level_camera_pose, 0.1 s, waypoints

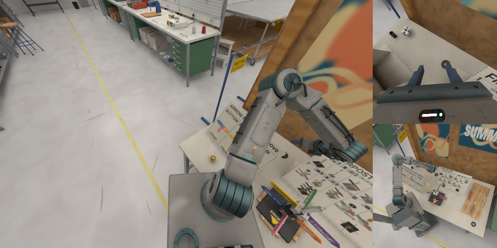R 616 597 324, 15 81 57, 97 0 -26, 57. Base. Camera 834, 0 80 61, 100 0 0
R654649331515581557597500474057 B500500500

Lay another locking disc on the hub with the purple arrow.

R657653338539579548578500437064
